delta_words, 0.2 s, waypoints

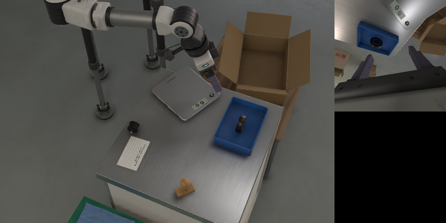R 100 983 849, 38 92 -5, -18 12 97, 85. Camera 1885, -3 80 59, 100 4 0

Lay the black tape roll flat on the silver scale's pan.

R right 20 down 10 near 20 tipaway 1 cw 8 tipright 4
